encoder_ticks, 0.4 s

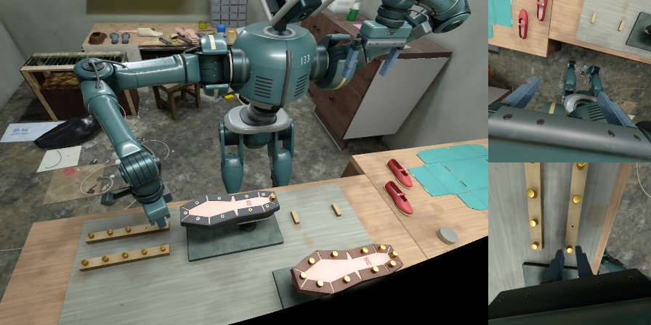R joints 109 74 -119 101 -87 79 -85, 425 -414 956, 0 0 -100, -94 -34 -1, 22. L joints 152 51 -99 120 -36 104 -107, 245 187 1261, 0 0 -100, 0 -100 0, 110. Torso joints 421. Base. Camera 775 -298 1541, -65 20 -73, 22 97 7
3292,2892,696,3197,1062,2944,1085,22,3778,2630,924,3417,1640,3233,833,110,421,0,0,2048

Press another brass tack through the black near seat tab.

3287,2882,658,3192,1057,2901,1088,22,3778,2630,924,3417,1640,3233,833,110,421,0,0,2048
